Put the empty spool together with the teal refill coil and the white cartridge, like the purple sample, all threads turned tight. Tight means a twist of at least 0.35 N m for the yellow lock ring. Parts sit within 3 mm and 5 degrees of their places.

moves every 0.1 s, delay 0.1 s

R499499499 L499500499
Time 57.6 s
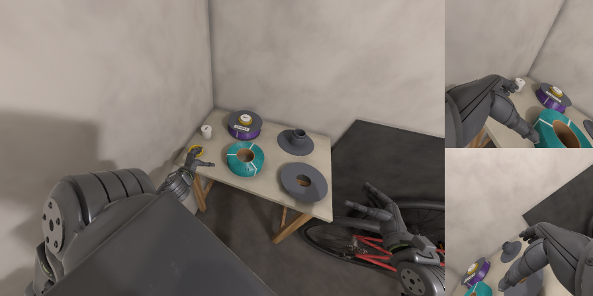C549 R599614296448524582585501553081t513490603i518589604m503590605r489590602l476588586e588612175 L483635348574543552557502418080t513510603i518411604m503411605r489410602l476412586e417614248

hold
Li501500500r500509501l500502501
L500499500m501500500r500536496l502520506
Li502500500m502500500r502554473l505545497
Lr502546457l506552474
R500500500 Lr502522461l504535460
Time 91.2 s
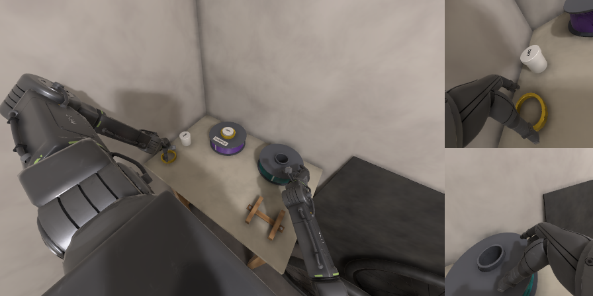C549 R574648341483560579597496523061t513489603i513588604m505537563r492534556l482533550e562624225 L432659373500600500512500401080t513511603i520412605m505411605r492466556l482467550e407552319

hold
hold
L501498498
hold
hold
R500499498
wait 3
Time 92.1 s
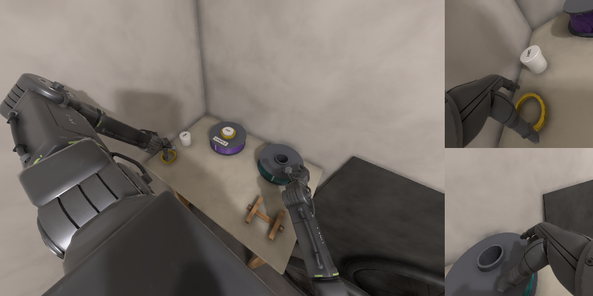C549 R574648341483560579597496523061t513489603i513588604m505537563r492534556l482533550e562624225 L433658373500600500512500401080t513511603i520412605m505411605r492466556l482467550e407552319

L498502499
L496505500
L496511500
L497516500
L499517499
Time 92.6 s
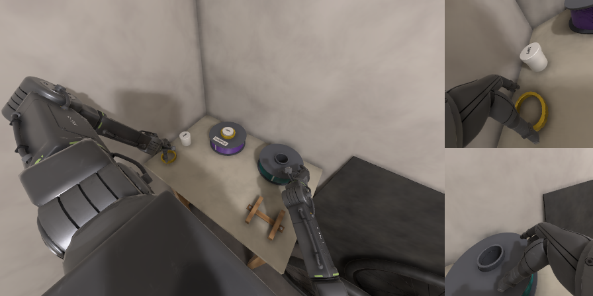C549 R574648341483560579597496523061t513489603i513588604m505537563r492534556l482533550e562624225 L432660373500600500512500401080t513511603i520412605m505411605r492466556l482467550e407554319

L499514499501499500500
L500511499
L500508499
L500505499
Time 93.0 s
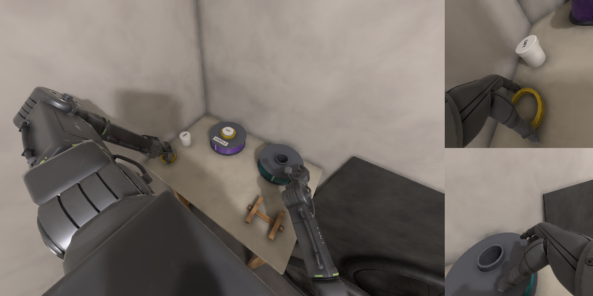C549 R574648341483560579597496523061t513489603i513588604m505537563r492534556l482533550e562624225 L431666373500600500513500401080t513511603i520412605m505411605r492466556l482467550e407559318

L500502499
hold
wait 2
Lt500495501i500505500m500505500
Li500505500
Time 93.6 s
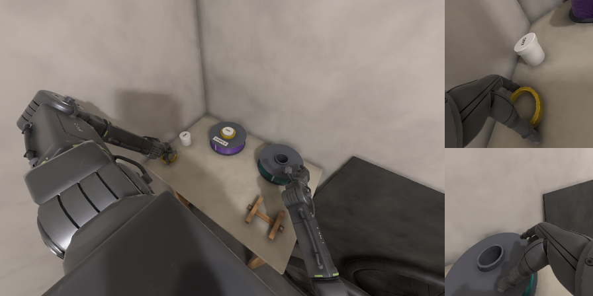C549 R574648341483560579597496523061t513489603i513588604m505537563r492534556l482533550e562624225 L431667374500600500513500401080t513511603i520412605m505411605r492466556l482467550e407561318

Lt500494501i500504500m500505500
Lt500500501i500496499m500505500
Lm500505500
Lm500505500
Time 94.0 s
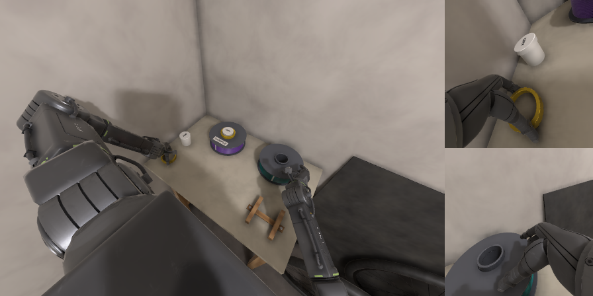C549 R574648341483560579597496523061t513489603i513588604m505537563r492534556l482533550e562624225 L431667374500600500513500401079t512509603i520417606m505416605r492466556l482467550e407561318

Lm500501500
Lt500492502i500502501m500503500r500500499l500500499
Lt500484503i499506502m500506500r500500497l500500498
Lt500480503i499509502m500509500l501500498
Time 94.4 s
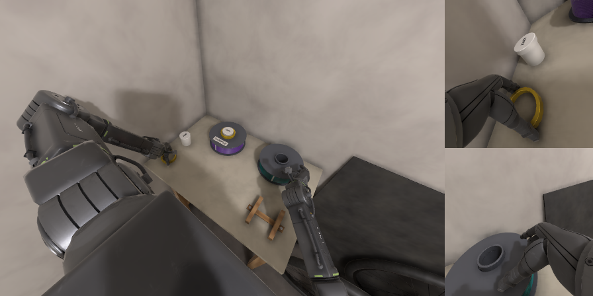C549 R574648341483560579597496523061t513489603i513588604m505537563r492534556l482533550e562624225 L431667374500600500513500401079t513508604i520414605m505419605r492466556l482467550e407561318

R500502498e504499501 L500496498m500510500l501500498
R500507498501499501500e503499500 L501491498t500483502i500508501m500513499r500500498l501499498
R500510498 L506483498500501500500i500507501m500512499r500500498
R500510498501498502500 L515474497500503500500t500482503i500506501r500500498l500500498
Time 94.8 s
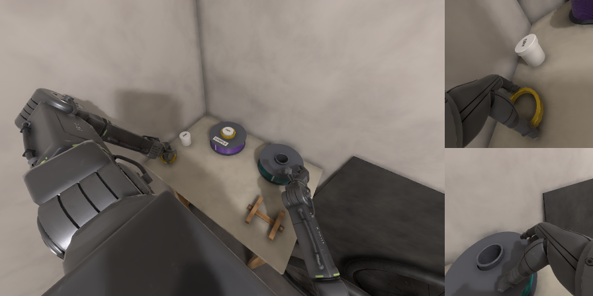C549 R574649340483559579597497524061t513489603i513588604m505537563r492534556l482533550e562624225 L432666373500600500513500401074t513506605i520418607m505420605r492466552l482466547e407560318

R500509498 L529470495500505500500t500481503i499504501m500510500r500500498l500500498
R500508498 L543469494500508500500
R500508498 L555473492500510500500t501479503m500509500r500500498l500500498
R500507499 L561477492500511500500
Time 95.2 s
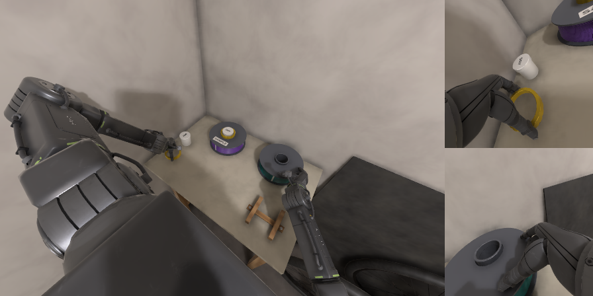C549 R574653340481558579597498525061t514489603i513588604m505537563r492534556l482533550e562624224 L442657372500600501507501400074t512506605i520418607m505420606r492466550l482466545e407554319

R499506499t497501500 L565481492500511499500
Rt495501500 L566485492500511499500t500483502i500506501m500512499r500499498l500499499
Rt493501500 L567488492500512499500
Ri498501499 L568490492500512500500
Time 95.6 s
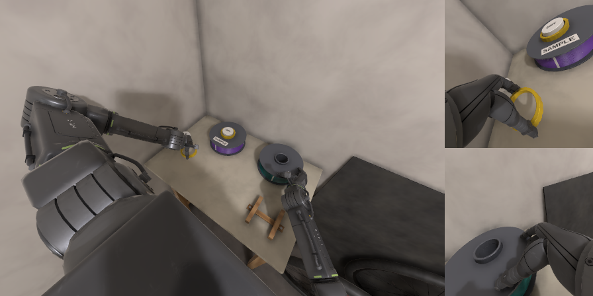C549 R574653341480558579597498525062t518489603i514589604m505537563r492534556l482533550e562624225 L463651370500600501494501400074t513505605i520418606m505420605r492466548l482466544e408558320

Rt491502500i497501499 L568491492500512500500
Rt490502500 L568492492500512500500
Rt489502500 L568493492500512500500t500480503m501509500r499499499l500500499
Rt489502500i497501499 L568494492500512499500
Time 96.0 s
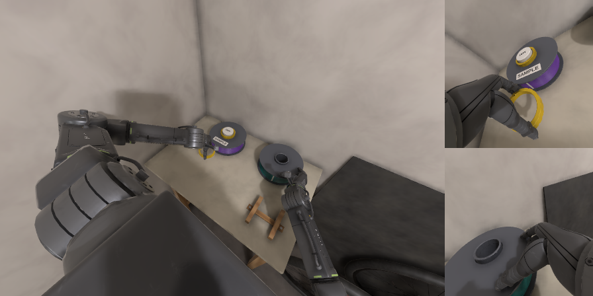C549 R574653341480558579597498525062t517489603i514588604m505537563r492534556l482533550e562624225 L483648368500600501482500402074t513506604i520419607m505421605r492465548l482465543e413574322

Rt488502499 L569494492500512499500
Rt487502499 L569495492500512499500e544537510
Rt487503499i497502499 L569495492500512500500e549532511
Rt486503500 L569496492500512500500
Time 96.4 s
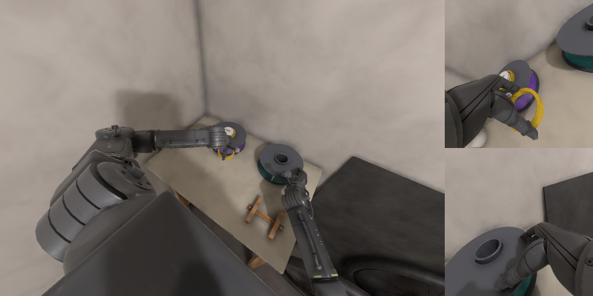C549 R574653341480558579597499525062t516488603i513588604m505537563r492534556l482533550e562624225 L508646365500600500467500405074t512506605i520419607m505420606r491465547l481465543e426589324

Rt486503500 L568496491500512500500
Rt485503499i497501499 L568497491500512500500
R501505499i497500499 L569497491501512499500
Rt484503498 L569498492501511499500
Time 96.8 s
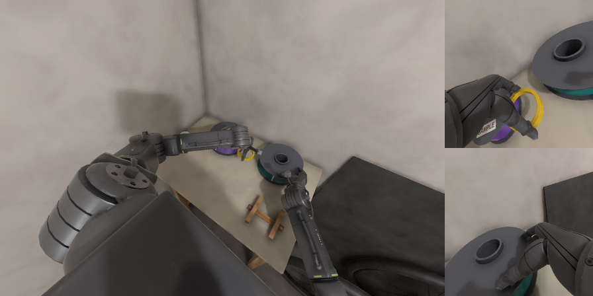C549 R574653341480558579597499525061t516489603i513590604m505537563r492534556l482533550e562624225 L528646363499600500456499410074t512506605i520419607m505420606r491465547l481465543e443598327

L567498492501511499500
Rt483503498 L565498492500511500500
Rt484503499 L561499492500511500500e554499500
Rt483504499 L556499493500510500500
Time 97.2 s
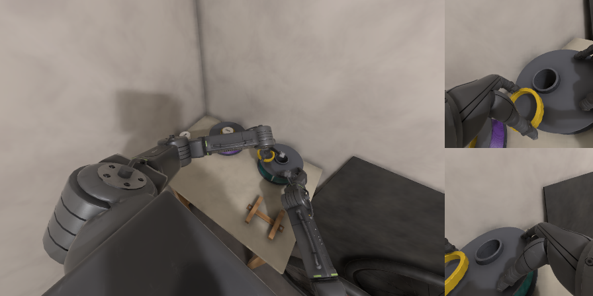C549 R574653341480558579597499525062t515489603i513589604m505537563r492534556l482533550e561624225 L553645360499600500443500418074t512506605i520419607m505420606r491465547l481465543e463601327

L546499494500508499500t502481503m500510499r500499500
Rt484504499 L533499496501506499500
L520500497
Rt483505499 L510500498
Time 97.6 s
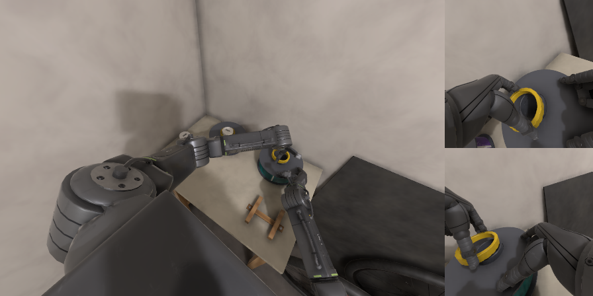C549 R573653341480558579597499525062t515488603i513588604m505537563r492534556l482533550e561624225 L567645358500600500436500423074t513506605i520419607m505420605r491464547l481465543e477600326

hold
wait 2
Rt482505499
Ri498502498
Ri498502498 L500500500t499481503i499504501
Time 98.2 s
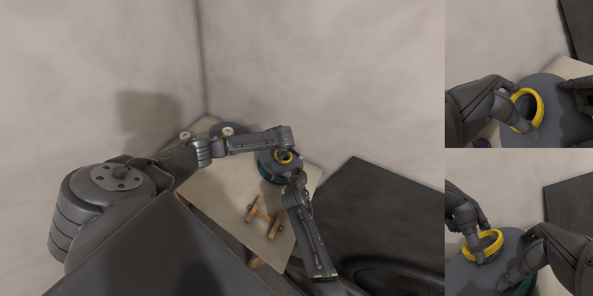C549 R573653341480558579597499525062t515489603i513589604m505537563r492534556l482533550e561624225 L569645358500600501436501423074t514506605i520419607m505421605r491464547l481465543e479600326

Ri498503498 L500500501
Ri498503498
Rt482505499i498503498 L500500500
Ri498504498
hold
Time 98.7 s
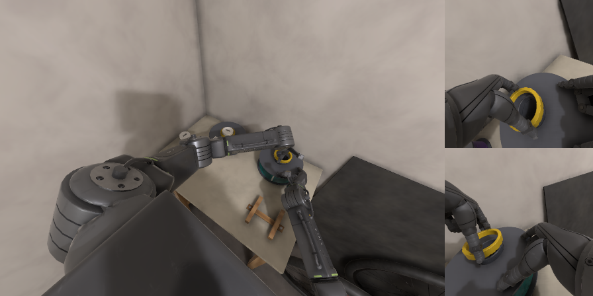C549 R573653341480558579597499525061t514489603i513589604m505537563r492534556l482533550e561624225 L569645358500600501436501423074t513505605i520418606m505420605r491464547l481465543e479600326

Rt481505498i498504497
Rt482505498 L500500500499500500500
R501507498t481505498 L500500500498500499500
R501508498t480505498 L500500500497500498500
L499503499497500498500
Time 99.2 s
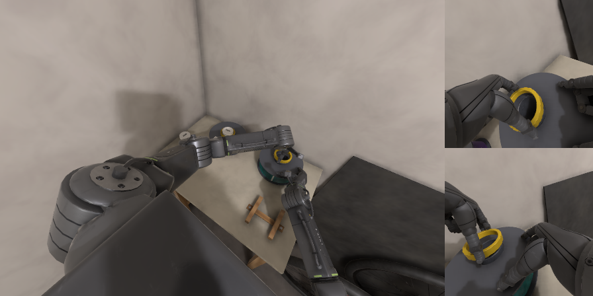C549 R573653341480558579597500525062t514489603i512590603m505537563r492534556l482533550e561624225 L569645358500600500436500423074t513505605i520418606m505420605r491464547l481465543e479600326

Ri498504497 L499506499497500498500
Rt479505497 L500509499
Rt478505497 L500509500
Ri498504497 L501508499
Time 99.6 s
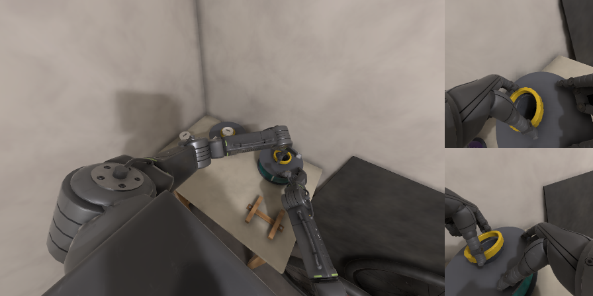C549 R573653341480557579597500525061t515490603i513590603m505537563r492534556l482533550e561624225 L569647358503600497436499423074t513505605i520418606m505420605r491464547l481465543e479601326

L500507500500501500500
Rt477505497i498505497 L500505500500503500500
L500503500500506500500
L500502500501511500500
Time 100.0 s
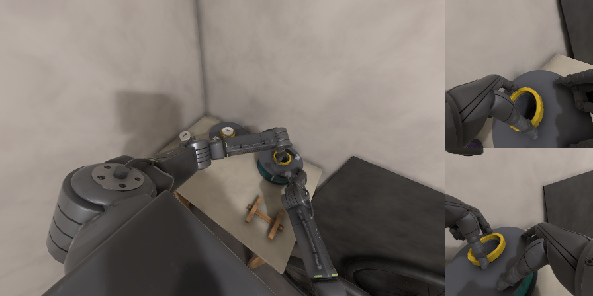C549 R573653341479557579597500525062t514490603i513590603m505537563r492534556l482533550e561624226 L569649358503600496434499425074t513505605i520418606m505419605r491464547l481465543e479602325

L500502500500515500500
L500501500500518500500
L500501500500520500500
L500502500500521499500
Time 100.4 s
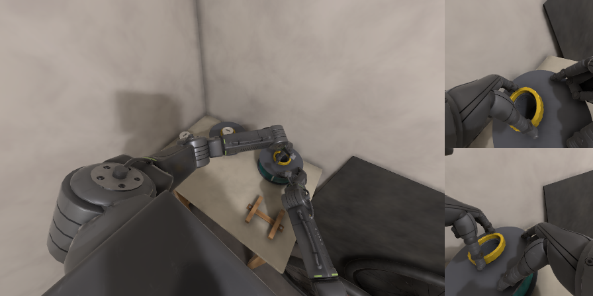C549 R573653341479557579597500525062t514490603i513591603m505537563r492534556l482533550e562624226 L569649358502600496423499437074t513505605i520418606m505419605r491464547l481465543e478600327

L500502500500522499500t499483502m500512500
Ri497504497 L500501500500522500500
L499501500500522500500
L499501500500521500500
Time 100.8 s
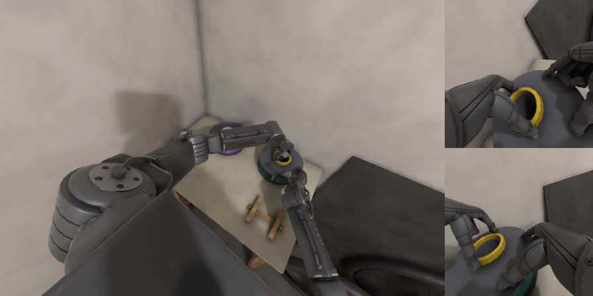C549 R573653341479557579597500525062t514490603i513591603m505537563r492534556l482533550e562624226 L569649358502600496411499455074t513505605i520418606m505419605r491464547l481465543e477598329

L499501500500521500500
L500501500500520500500t497484502i500506501
Rt477504496 L500501500500518500500
Ri498504497 L500501500500514500500
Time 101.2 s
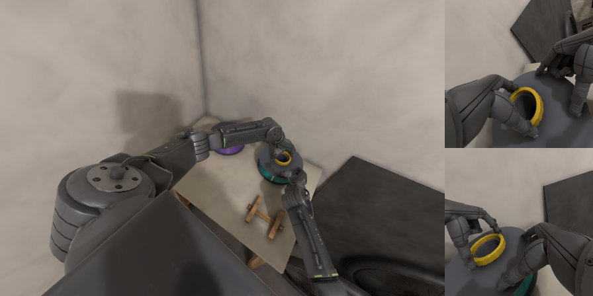C549 R573653341479557579597500525062t514490603i513591603m505537563r492534556l482533550e562624226 L569649358500600495402499480073t513504605i520418606m505419605r491464547l481465543e477596330

Ri498504497 L500501500500510500500
Ri498504497 L500501500500506500500
Ri498503498
Rt478504497i498503498
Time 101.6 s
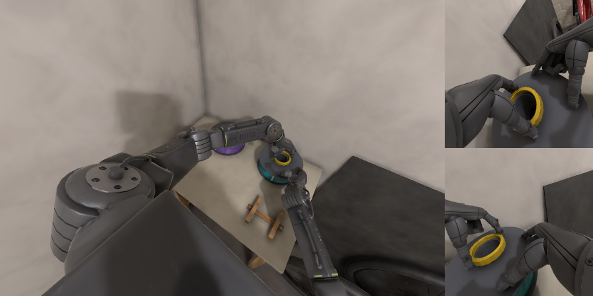C549 R573653341479557579597500525062t514489603i513591603m505537563r492534556l482533550e561624226 L569649358500600496400500491073t513505605i520418606m505419606r491464547l481465543e479596330

Ri498503498
Rt480504497
Rt479504497
Ri498504497 L500501500502500500500t499492501i500502500m500506500
L500501501504501499500t499500500i500500501m500501500e496498502
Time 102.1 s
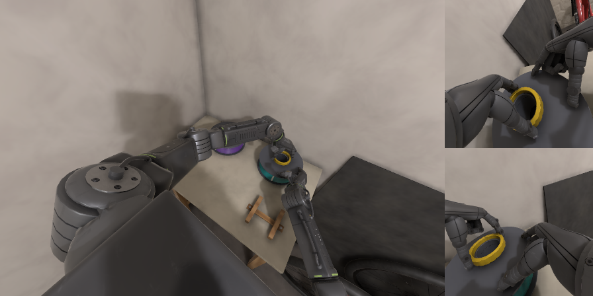C549 R573653341479557579597500525062t514489603i513590603m505537563r492534556l482533550e561624226 L569649358500600496400500491073t513505605i520418606m505419606r491464547l481465543e479595330

L502500501505501496500t500501500i500499500m500499500
Rt479504497 L504499503504501493500t500501500i500498500m500498500
L506499505502500491500t499501500i500498500m500497500
Rt480504497 L508498508501500490500t499500500i500498499m500497500
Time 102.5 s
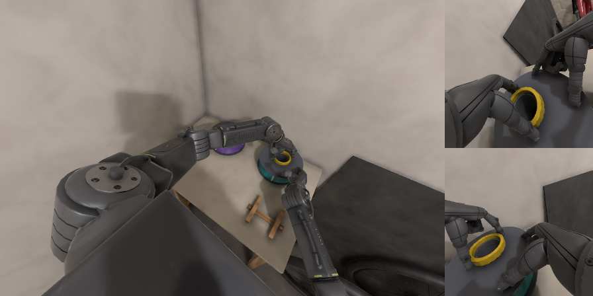C549 R573653341479557579597500525062t514489603i513591603m505537563r492534556l482533550e562624226 L569649358502600500400502492077t514508604i520417606m505419605r491464547l481465543e478595330

Rt480503497 L509498512501500489500t498498500m500497500
L509497515501500489500
Ri498503498 L510497516501500489500t497492502
Rt481503498 L514497517501500489500t498490503m500499500
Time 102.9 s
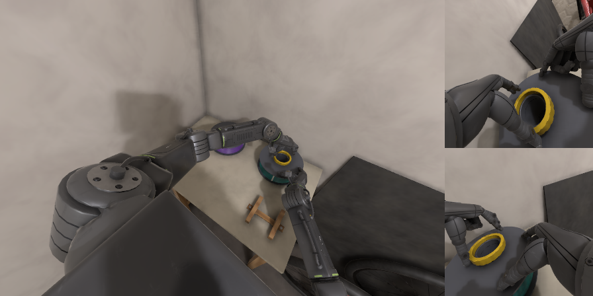C549 R574653341479557579597500525062t514490603i513591603m505537563r492534556l482533550e562624226 L572648362515599501401515492080t514516601i520418606m505415606r491464547l481465543e478597329

Rt482502498 L519498514501500490500t500491503
L523499511t503491503
Ri498503498 L526499505t505490503
Rt483502498 L527500499t508491503
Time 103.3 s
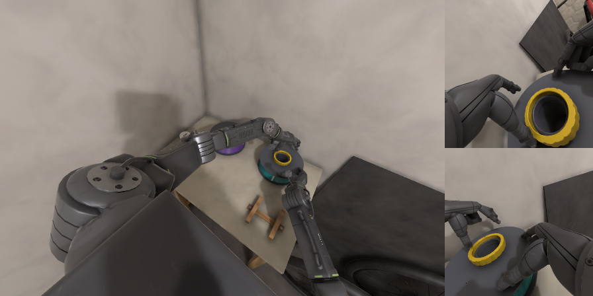C549 R574653341480558579597500525062t515489603i513591603m505537563r492534556l482533550e562624225 L577647367525597502403525493080t507512602i520418607m505414606r491464547l481465543e483597327

L526500493t509492503
Rt482503498 L524501487t511495502
Rt480504498 L521501482t511498501
Ri497504497 L516501479t512502500
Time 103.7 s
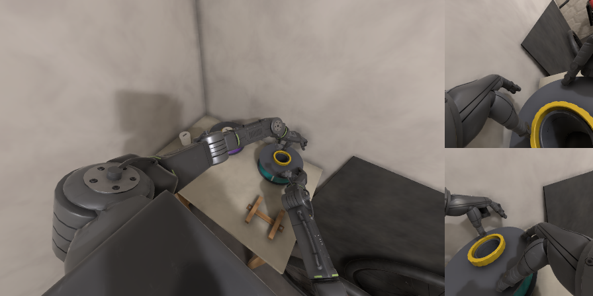C549 R574653341480558579597499525063t515488603i513590603m505537563r492534556l482533550e561624225 L584647367526597502404526493074t507503605i520418607m505414606r491464547l481465543e492595325

L511501476t511506499
L505501475t509508498
L498501475t506510497
L493501475t503510497
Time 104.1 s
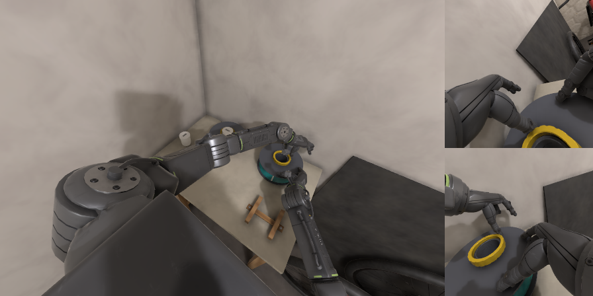C549 R573653341480557579597500525063t515489603i513590603m505537563r492534556l482533550e561624225 L589647360526597503404526493071t517500606i520418606m505414606r491464547l481465543e492597324

Rt480505498 L487502477t500509497e474507505
Ri496504497 L482502481t499507498
Rt479505498i496504497 L478502486t496504499
R501507499t478505497i496504497 L475502492t495503500
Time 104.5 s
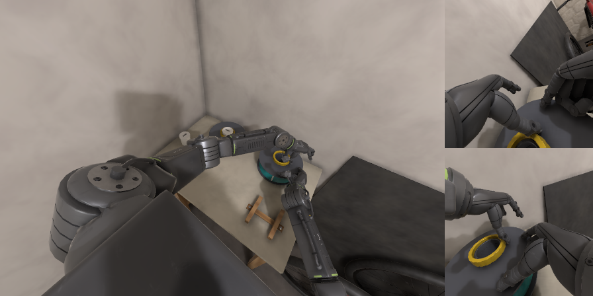C549 R573653341479557579597500525062t515489603i513590603m505537563r492534556l482533550e561624225 L587647353526597503404526493074t522503604i520418606m505414606r491464547l481465543e484599325

Rt478505497 L474502498t494503500
Rt478505497 L474501504t493502500
Rt477505497 L476501510t491503499
L479501515t491503499
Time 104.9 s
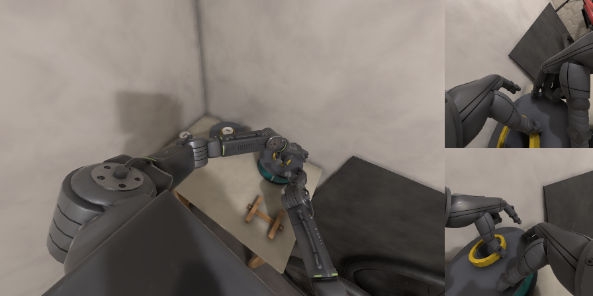C549 R573653342479557579597500525062t514489603i512591603m505537563r492534556l482533550e561624226 L579648351526597503404526492074t523502604i520418606m505414606r491464547l481465543e475601327

Rt477505497 L484501520t490502500
Ri498503498 L489501524t487498501
Ri498503498 L495500526t486495501
Rt477504496 L501500526t486494501
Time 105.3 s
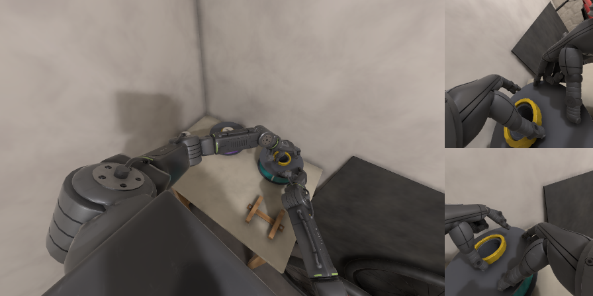C549 R574653342479557579597500525062t514490603i512592603m505537563r492534556l482533550e562624226 L573648355526597502404526492080t524510603i520417606m505414606r491464547l481465543e472600328

Rt477503496i499502498 L509500524t484492500
Rt478502496i499501499 L515501522t488492500
L520500518t493493500
Rt477502496i499501499 L523499513
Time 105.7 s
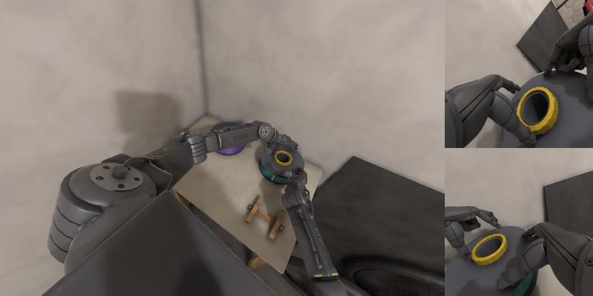C549 R574653341480557579597500525061t514491604i512592602m505537563r492534556l482533550e562624226 L574649364525597502404526493080t505508602i520417606m505414606r491464547l481465543e477598328

Rt477502496i499501499 L524499507t501497501
Ri499501499 L525499502t504499501
Rt476503496 L525499497t507500501
Rt475503495 L524500491t509500501
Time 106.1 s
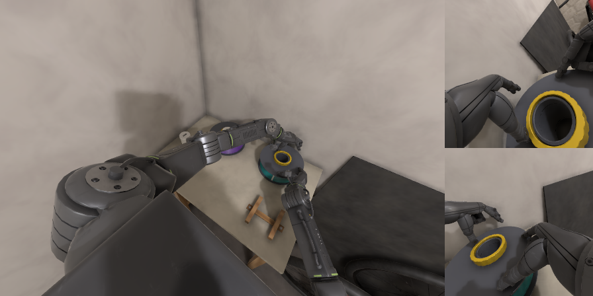C549 R574653341480557579597500525062t515490603i512591603m505537563r492534556l482533550e561624225 L580648368526597502404526493077t502505602i520417606m505414606r491464547l481465543e487596326

L522500486t510500501
Ri499501499 L518500480t512501501
Rt475503495 L513500476t514502501
L507500473t515505500
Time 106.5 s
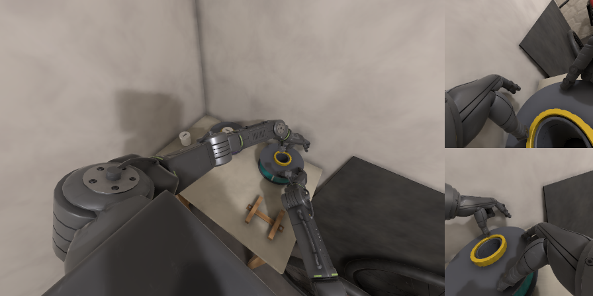C549 R573653341480557579597500525062t514489603i513591603m505537563r492534556l482533550e561624225 L587648364526597502404526493073t505501603i520417606m505414606r491464547l481465543e494595324

Ri499502498 L500500473t514507499
Rt477504496i499503498 L494501474t511508499e479507505
L488501476t507508499
Rt478503496 L483501480t504507499
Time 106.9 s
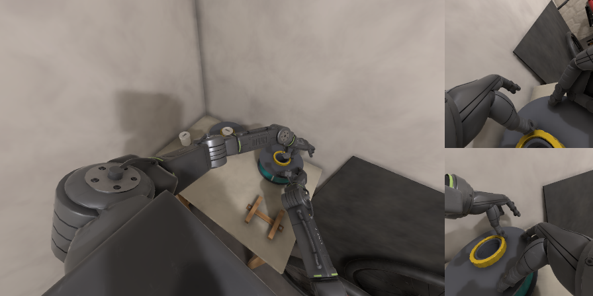C549 R573653341480557579597500525062t514489603i513590603m505537563r492534556l482533550e561624225 L589648356526597503404526493071t520499604i520416606m505414606r491464547l481465543e489597324

Ri498503498 L479501484t500505499
Rt478503497 L477500489
Rt479503497 L476500495
R500507498499500497500t480502497 L475500501t494502500
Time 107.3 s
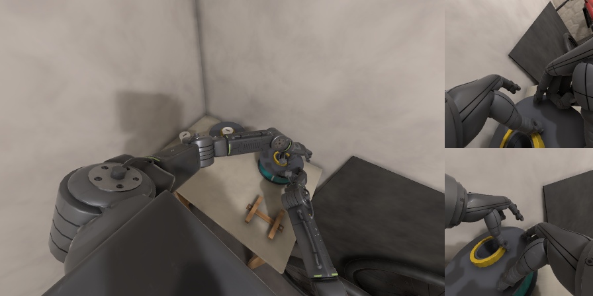C549 R573653341480557579597500525062t514489603i513591603m505537563r492534556l482533550e561624226 L583648351526597503404526493075t524503604i520416606m505414606r491464547l481465543e480599326

Ri498503498 L477501507499500503500t493502500
L480502512499500507500t491501500
Rt479502497 L485504516499500512500t490501500
L490505519499501514500t488499500
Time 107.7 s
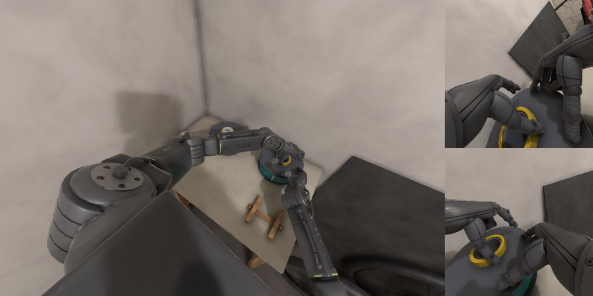C549 R574653341480558579597500525062t515489603i513591603m505537563r492534556l482533550e561624226 L576649352523597502403523492078t524505604i520416606m505414606r491464547l481465543e474599328

Ri497503498 L492504517499501515500t487498500
Ri497502498 L489505513499501515500t486496500
Rt478501496 L489504508499500513500t485495500
Rt478501496i498502498 L492502504500500508500t487495500
